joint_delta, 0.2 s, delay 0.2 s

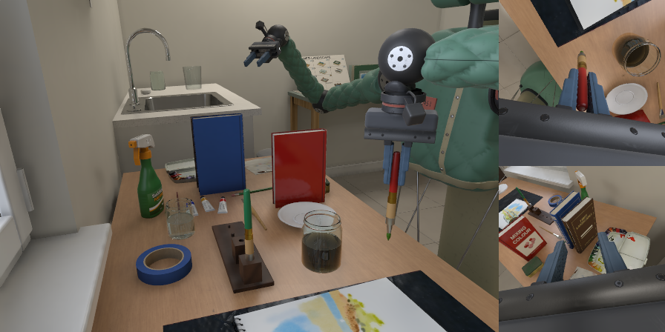R joints -14 71 50 132 100 -64 -1, 558 -469 373, 74 52 -43, 58 -82 1, 45. L joints 110 66 -101 124 -78 91 -78, 614 313 200, 0 -1 -100, 70 -72 1, 13. Torso joints 494. Base. Camera 1076 780 439, -34 -88 -32, -93 38 -4

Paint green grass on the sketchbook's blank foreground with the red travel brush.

L469518490448462488430487 B500500500
